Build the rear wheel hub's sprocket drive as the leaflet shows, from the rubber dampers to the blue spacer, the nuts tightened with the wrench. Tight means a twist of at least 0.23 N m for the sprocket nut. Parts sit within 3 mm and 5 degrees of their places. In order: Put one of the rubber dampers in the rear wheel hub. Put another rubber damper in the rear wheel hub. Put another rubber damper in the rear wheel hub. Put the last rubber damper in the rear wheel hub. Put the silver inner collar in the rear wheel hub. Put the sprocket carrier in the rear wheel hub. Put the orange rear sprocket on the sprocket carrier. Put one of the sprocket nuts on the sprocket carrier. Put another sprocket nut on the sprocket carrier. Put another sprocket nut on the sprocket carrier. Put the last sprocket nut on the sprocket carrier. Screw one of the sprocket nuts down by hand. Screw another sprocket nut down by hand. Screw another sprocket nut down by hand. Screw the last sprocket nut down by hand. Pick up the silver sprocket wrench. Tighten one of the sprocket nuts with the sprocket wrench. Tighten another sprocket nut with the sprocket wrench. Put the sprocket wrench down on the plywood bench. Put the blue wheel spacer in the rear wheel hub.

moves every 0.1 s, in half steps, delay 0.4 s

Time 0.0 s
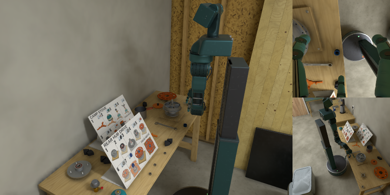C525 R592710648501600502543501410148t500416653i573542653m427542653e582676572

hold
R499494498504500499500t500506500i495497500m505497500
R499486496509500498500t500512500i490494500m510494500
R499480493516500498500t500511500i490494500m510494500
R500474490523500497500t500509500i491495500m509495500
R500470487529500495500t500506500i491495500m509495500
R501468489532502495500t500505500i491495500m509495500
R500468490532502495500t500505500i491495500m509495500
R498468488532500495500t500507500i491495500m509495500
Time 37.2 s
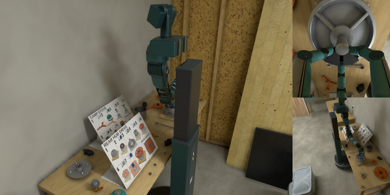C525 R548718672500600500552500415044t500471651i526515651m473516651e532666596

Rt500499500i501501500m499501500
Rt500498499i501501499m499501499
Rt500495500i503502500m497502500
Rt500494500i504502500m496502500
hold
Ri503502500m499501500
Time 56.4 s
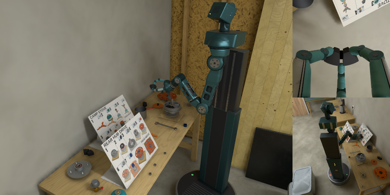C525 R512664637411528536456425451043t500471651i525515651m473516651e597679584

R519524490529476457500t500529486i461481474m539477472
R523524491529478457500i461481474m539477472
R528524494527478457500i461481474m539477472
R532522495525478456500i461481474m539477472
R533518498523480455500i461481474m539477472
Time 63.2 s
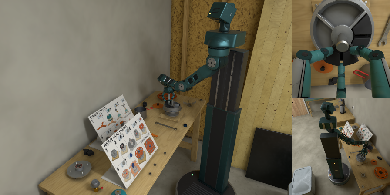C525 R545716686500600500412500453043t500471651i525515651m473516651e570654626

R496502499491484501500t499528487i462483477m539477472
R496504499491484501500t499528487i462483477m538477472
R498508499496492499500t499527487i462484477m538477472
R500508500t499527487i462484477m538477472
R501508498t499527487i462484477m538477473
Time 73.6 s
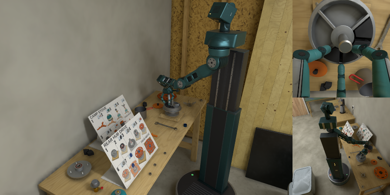C525 R544718686503600492418499443055t500464652i531518652m469518651e568650629

R496440499501498503500t500496501m496502501
R484424496507496505500i502501501
R472416494512492507500
R460428491519486512500
R452452486524484516500
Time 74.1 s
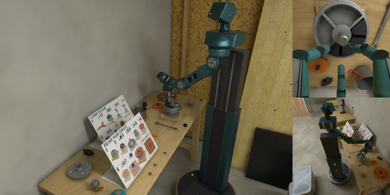C525 R544708686503600493418499443062t500460652i534520652m466519652e569651628

R451472483526484516500
R449486483526482516500
R450494479523482517500
R452498475523482517500
R454498468525482518500
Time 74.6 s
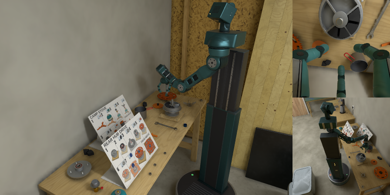C525 R534690684492599510425501434066t500459653i536521653m465520652e567657620

R457494460525482518500
R463484450523480517500
R470472439521478517500
R475460431518478513500
R477448425516476508500
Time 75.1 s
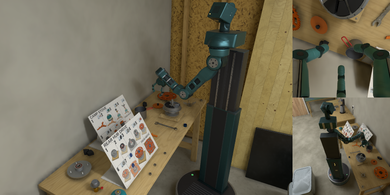C525 R520689677473592530437507423066t500459653i536521653m465520652e571666607

R466446425511472500500
R454448429507468494500
R454456429503470493500
R460464429501474492500
R471474442503478497500
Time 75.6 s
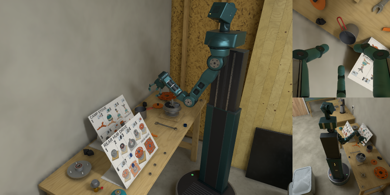C525 R511678659456581538454515413066t500459653i536521653m465520652e575671595

R481480461505484504500
R493492480
R498496493
R500500500
hold
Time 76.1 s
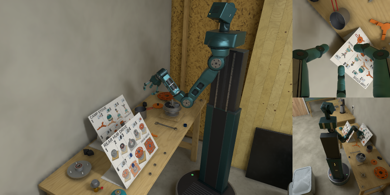C525 R501668642452582530477521405066t500459653i536521653m465520652e570670591

hold
hold
B503500501
B511500505
B522500511
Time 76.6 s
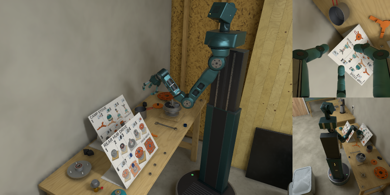C525 R500667640450581529478521405066t500459653i536521653m465520652e570670591

B533500517
B543501521
B551501526
B558501528
B562502531
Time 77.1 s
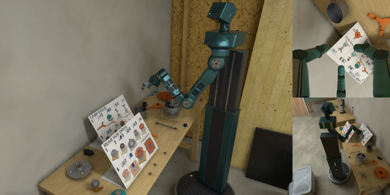C525 R495667633449581528481521404066t500459653i536521653m465520652e564670583

R499498497 B564502533
B564502532
R501500498 B562502531
B559502530
B553501526
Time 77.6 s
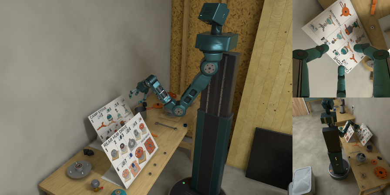C525 R470667595447581522491521403066t500459653i536521653m465520652e544670552

B545501521
B534501518
R504498508 B524501512
B513500505
B504500499
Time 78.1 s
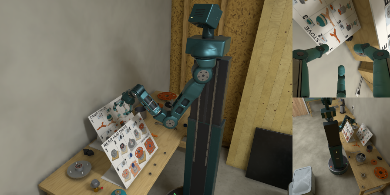C525 R449667554445582517502522402066t500459653i536521653m465520652e528670521

B501500494
B503500488
B507500481
B509500474
R496502495 B511500466
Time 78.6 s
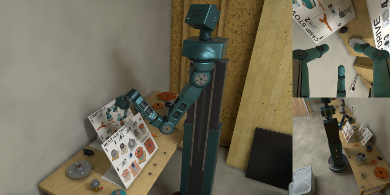C525 R445667543444581515505521402066t500459653i536521653m465520652e525670514

B513500460
B515500454
B517499448
B518499442
R498500499 B520499438
